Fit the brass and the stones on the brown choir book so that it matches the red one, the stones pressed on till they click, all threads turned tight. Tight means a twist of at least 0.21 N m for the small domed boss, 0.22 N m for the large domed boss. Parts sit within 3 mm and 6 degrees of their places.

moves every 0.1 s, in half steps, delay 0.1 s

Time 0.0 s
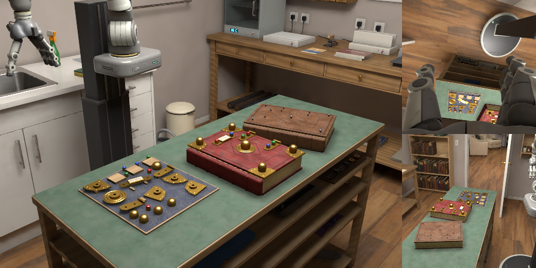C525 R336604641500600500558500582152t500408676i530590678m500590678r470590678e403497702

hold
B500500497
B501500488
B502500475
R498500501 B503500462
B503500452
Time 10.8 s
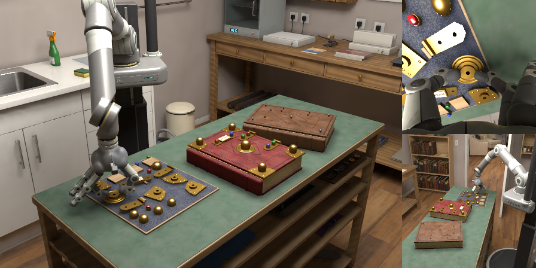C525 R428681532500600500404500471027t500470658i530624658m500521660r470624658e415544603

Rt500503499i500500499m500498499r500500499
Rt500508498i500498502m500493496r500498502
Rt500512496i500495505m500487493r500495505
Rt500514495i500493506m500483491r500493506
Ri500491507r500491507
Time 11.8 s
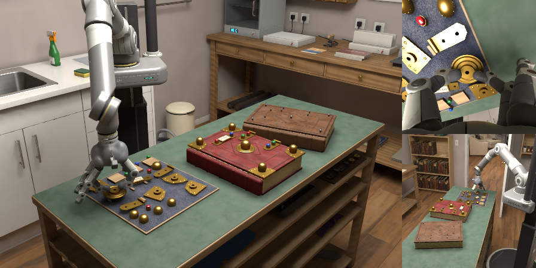C525 R429675533500600499404500471023t500472659i530608670m500518660r470608670e415541605

R544442535500498500500
R563452550i500499500r500499500e524452536
R577464560503498501500e530458536
R582476564
R585484565502498499500
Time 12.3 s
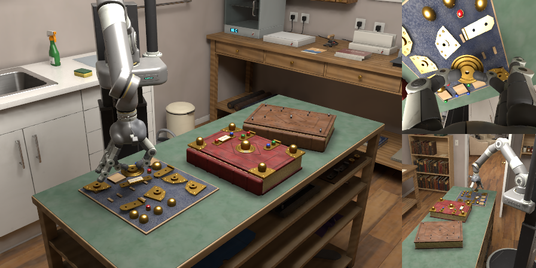C525 R445662545500600500405500469023t500472659i530601675m500519661r470601675e421528614

R584488568
R583490566500498500500
R583490566
R584492568502498499500
R584490568
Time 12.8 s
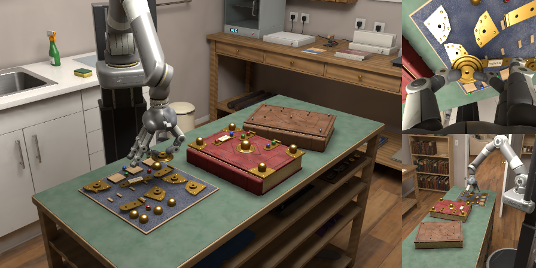C525 R468660563500600499405500468023t500472659i530601675m500518661r470601675e433520623

R584490568e535486528
R585490565500498500500e535488526
R583492566
R583492566502498499500
R585490565
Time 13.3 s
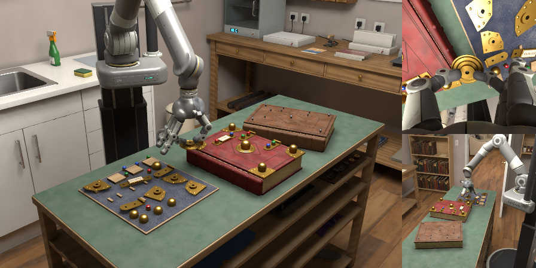C525 R491658581500600500406500467023t500472659i530601675m500518661r470601675e444517631

R585490565500498500500
R584490568
R584490568500498500500
R583492566e536504523
R583492566501498497500
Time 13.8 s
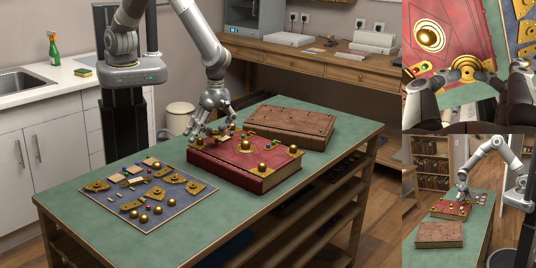C525 R515655600500600500406499465023t500472659i530601675m500518661r470601675e456516640

R583490566501498497500
R583490566500498500500
R584490568500498500500
R583492566
R583490566499498498500
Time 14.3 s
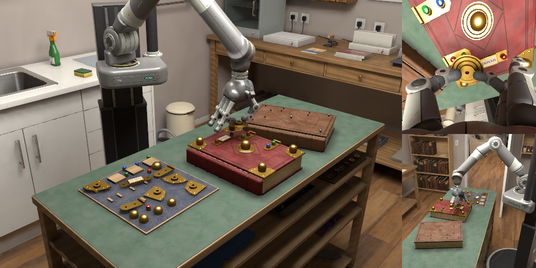C525 R538653618500600500407500464023t500472659i530601675m500518661r470601675e468519647

R583490566
R583490566500498500500e542526523
R583492566e543530520
R583492566499498498500
R584490568
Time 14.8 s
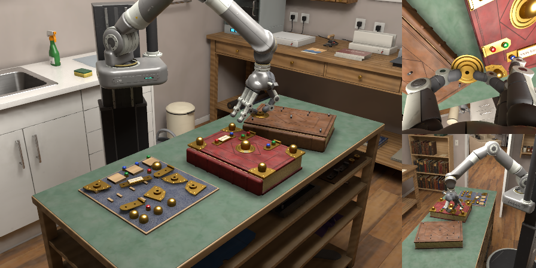C525 R561650636499600500407499463023t500472659i530601675m500518661r470601675e480526654

R584490568501498497500
R583492566m500482491
R582496564500498500500
R583504566
R581516565499498498500
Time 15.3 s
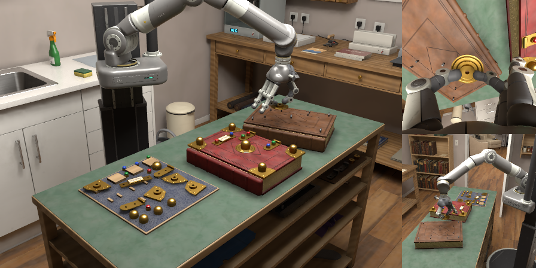C525 R584649654499600500408499461022t500473659i530601675m500519661r470601675e494537664

R568536554
R550548539499498498500
R529550521
R513540508
R503520501
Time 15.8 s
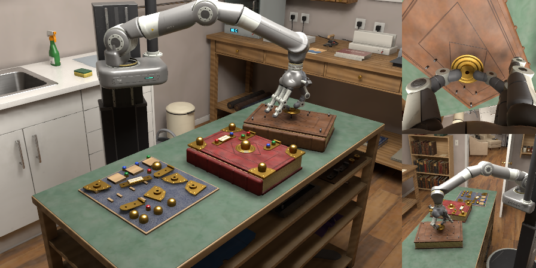C525 R599660666499600500408499460022t500473659i530601675m500519661r470601675e506557672

R499504498501500497500
hold
hold
R498500501i500504497m500482490r500504497
hold
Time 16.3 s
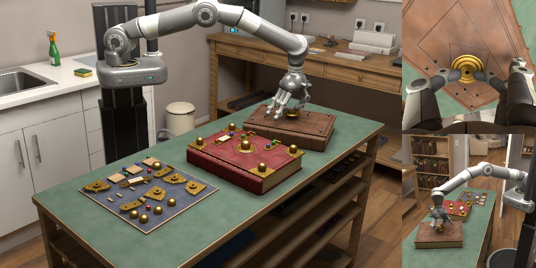C525 R599661666500600500408500460022t500473659i530601675m500519661r470601675e506558672

hold
Ri500504498r500504498
hold
hold
Ri500504498r500504498
Ri500504497r500504497
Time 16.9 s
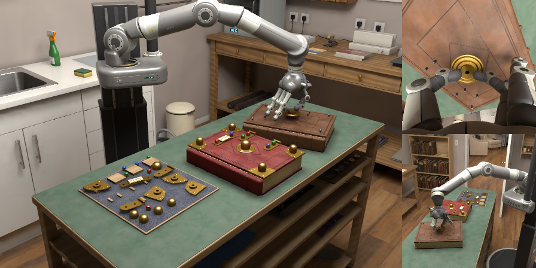C525 R599662666500600500408500460022t500473659i530602674m500519661r470602674e506558672

hold
hold
R499498496498500501500
R498500494
R499506496
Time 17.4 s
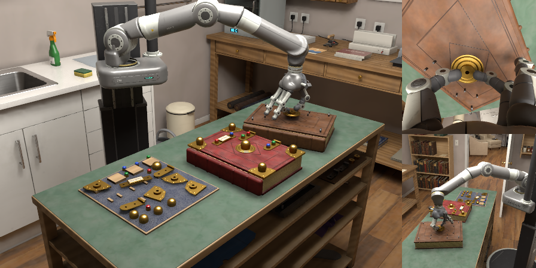C525 R599661665500600500408500460022t500473659i530605671m500519661r470605671e506558672

R497512497
R497514499
R500516500
R500514500
R500510500
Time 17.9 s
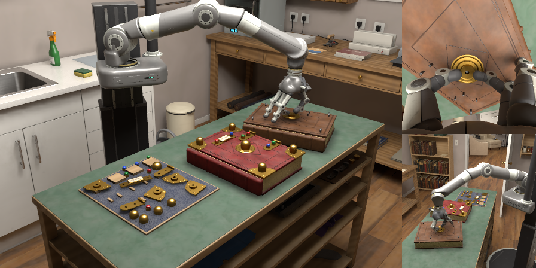C525 R598665665500600499408500460022t500473659i530606671m500519661r470606671e507560672

R500506500
R500504500
R498502501
hold
Ri500510493r500510493
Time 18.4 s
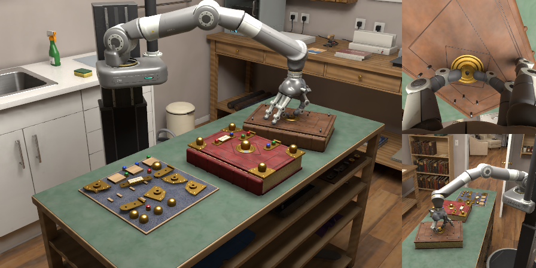C525 R598667665500600499408499460022t500473659i530606671m500519661r470606671e507561672

hold
R500500500t500510495i500506496m500486493r500506496
Rt500503499i500496503m500495498r500496503
Rt500499500i500492506m500501500r500492506
Rt500498500m500502500
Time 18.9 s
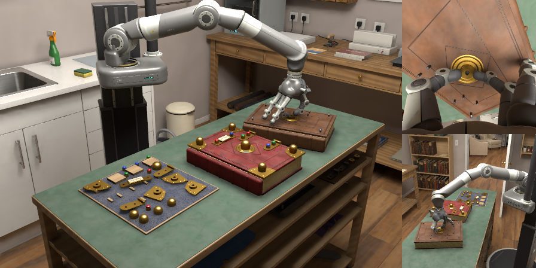C525 R598667665500600499408500460023t500472659i530612667m500518661r470612667e507561672

Rt500496500m500504500
Rt500495500i500498501m500505500r500501499
Rt500493499i500506496m500511499r500506496
Rt500497499i500515488m500509499r500515488
Rt500499499m500506499
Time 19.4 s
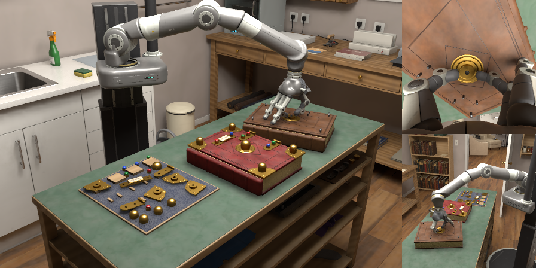C525 R598667665500600499408500460036t500467659i530611669m500527661r470611668e507561672

Rt500501500i500509492
Rt500501500i500508493r500505496
hold
R500496500i500507494
R497476499i500506495e495488493
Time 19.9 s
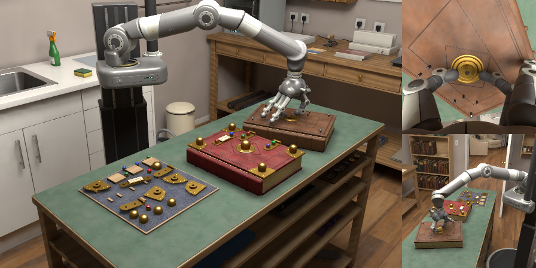C525 R598667665500600499408500460040t500467658i530619662m500530660r470624657e507561672

R491456493
R471446472i500504496r500500499
R449450452501502502500i500502498
R433466437501504502500r500501499
R426484429501504502500i500503497r500503497
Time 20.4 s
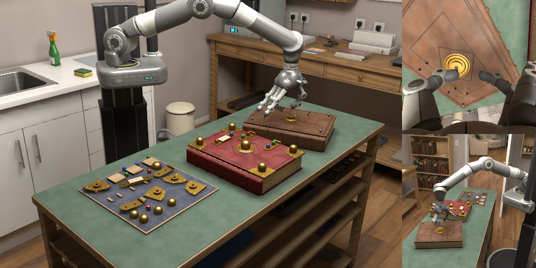C525 R591656658500600499408500461040t500467658i530623659m500530660r470621661e502550668

R422496426499504503500r500503497
R420502427499504503500r500505496
R420506427e459462457
R420506427501504502500e458468455
R420506425
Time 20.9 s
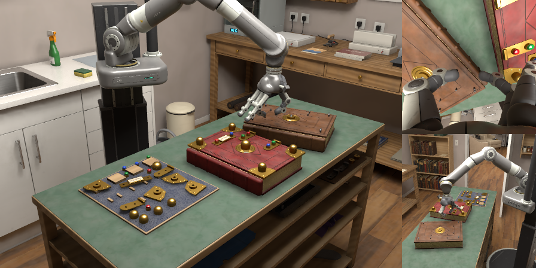C525 R569656637499600499407499464040t500467658i530622659m500530660r470623659e489535657

R420506427499504503500
R422504426499504504500r500502498
R422506426
R422506426501504502500
R420506427
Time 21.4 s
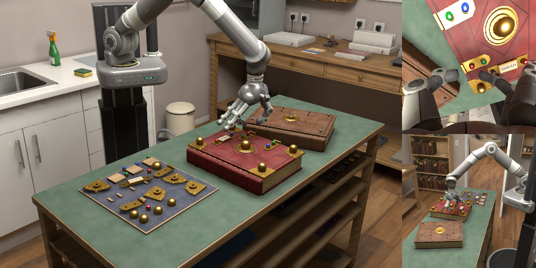C525 R547658617497600499406497467040t500467658i530622659m500530660r470623658e478528648

R420506427499504503500e460488466
R420506427499504503500
R422506426499504503500
R422506426
R420506427501504502500
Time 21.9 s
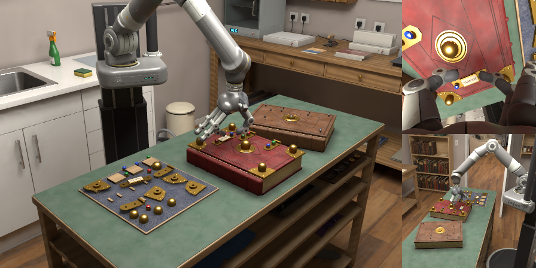C525 R525659597496600498405496470040t500467658i530622659m500530660r470623659e467524639

R422506426500504500500
R422506426498504501500
R421506428499504503500e463504467
R420506427499504503500e459508464
R422506424
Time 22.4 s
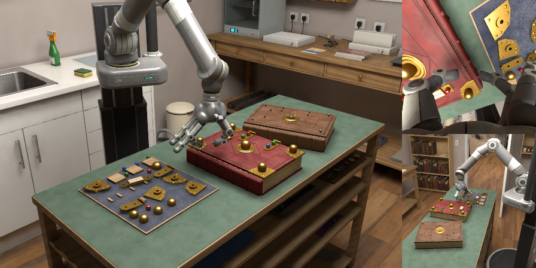C525 R504661577495600498404495474040t500467658i530622659m500530660r470623659e457524630

R422506426500504500500
R423506428501504502500
R420506427499504503500
R422508426498504501500
R423512428498504501500
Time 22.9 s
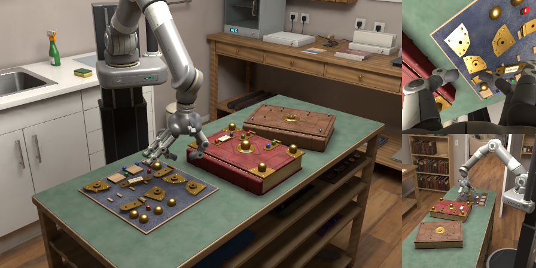C525 R482663556494600498403494477040t500467658i530622659m500530660r470623659e447528621

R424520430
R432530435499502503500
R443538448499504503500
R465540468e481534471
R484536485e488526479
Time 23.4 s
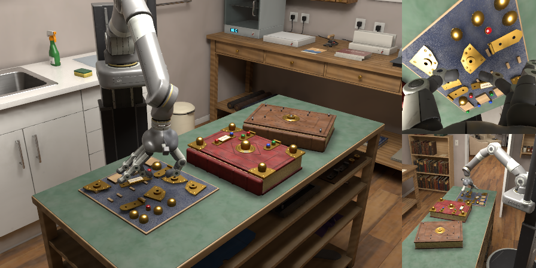C525 R464670539492600499402492480040t500467658i530622659m500530660r470623659e440537611

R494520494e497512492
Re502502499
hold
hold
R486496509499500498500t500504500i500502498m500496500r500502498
